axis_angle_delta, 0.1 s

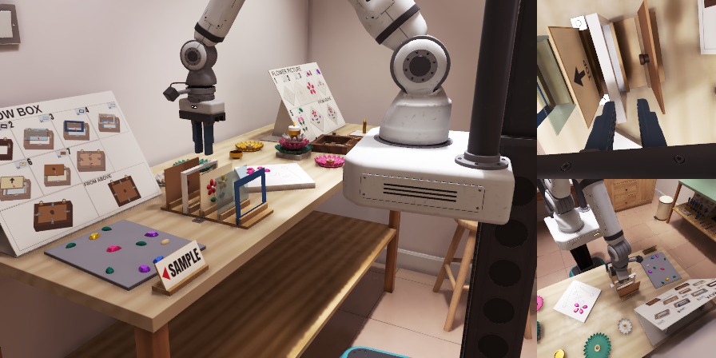R 544 60 900, -1 0 -100, 96 -27 0, 23. Base. Camera -43 1089 1200, 36 -88 -31, -93 -37 0

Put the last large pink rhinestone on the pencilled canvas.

position: 0.7 5.9 0.0; rotation: 0.00 0.00 -1.00 4.0
base: 0.0 0.0 0.0
